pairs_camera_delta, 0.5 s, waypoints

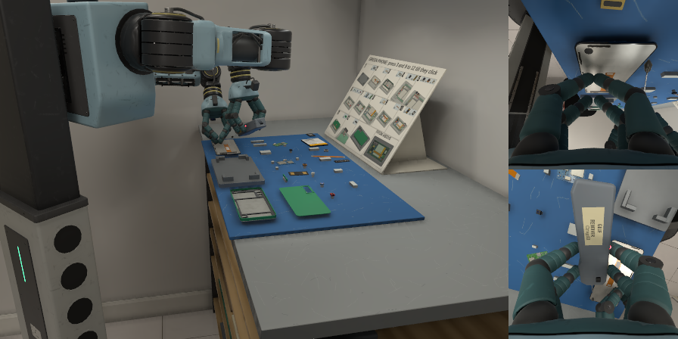R -18 -125 1300, 14 98 12, -87 18 -46, 31, tips 19 -24 131, 19 24 130, -19 26 131, -19 -25 130. L -111 -98 1355, 14 93 -34, 98 -9 18, 0, tips 18 8 130, 19 -7 129, -19 -8 130, -19 9 131. Base. Camera 401, -1 -94 -33

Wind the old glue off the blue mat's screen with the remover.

R: position x=+21 y=+22 z=-95 rotation rx=-0.2 ry=+0.0 rz=+0.0 grip=-15 thumb thumb_x=+0 thumb_y=+19 thumb_z=-7 index index_x=-1 index_y=-32 index_z=-16 middle middle_x=-1 middle_y=-30 middle_z=-11 ring ring_x=-1 ring_y=+31 ring_z=-13 | L: position x=+0 y=+4 z=+1 rotation rx=+0.0 ry=-0.2 rz=+0.3 grip=+2 thumb thumb_x=+1 thumb_y=+2 thumb_z=+1 index index_x=+0 index_y=-2 index_z=+1 middle middle_x=+0 middle_y=+1 middle_z=+1 ring ring_x=+0 ring_y=+0 ring_z=+0 | base forward=+0 left=+0 turn_left=+0.0
